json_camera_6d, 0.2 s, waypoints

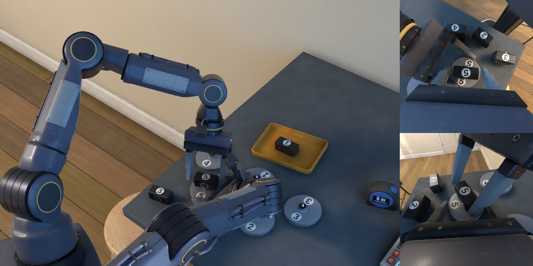R 26 141 1670, -56 0 83, 69 -56 46, 89. L 14 111 1649, -7 96 29, -94 -16 30, 74. Camera 2162, -11 -70 -70
{"right": {"position": [0.026, 0.141, 1.670], "rotation": [-0.466, -0.827, -0.315, 0.685, -0.563, 0.462], "gripper": 0.089}, "left": {"position": [0.014, 0.111, 1.649], "rotation": [-0.329, 0.251, -0.910, -0.942, -0.157, 0.297], "gripper": 0.074}}

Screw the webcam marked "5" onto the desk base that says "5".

{"right": {"position": [0.026, 0.141, 1.670], "rotation": [-0.468, -0.825, -0.316, 0.689, -0.565, 0.455], "gripper": 0.073}, "left": {"position": [0.014, 0.111, 1.650], "rotation": [-0.264, 0.258, -0.929, -0.964, -0.103, 0.245], "gripper": 0.074}}
